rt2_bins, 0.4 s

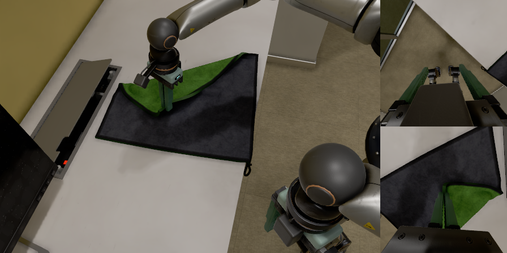R 437 -518 48, 2 0 -100, 31 -95 1, 3. L 473 -31 213, 0 0 -100, 0 -100 0, 80. Camera 708 74 798, -30 -53 -79, -86 50 0

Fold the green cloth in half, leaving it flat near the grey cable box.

0 129 127 132 128 128 128 237 128 128 128 128 128 128 0
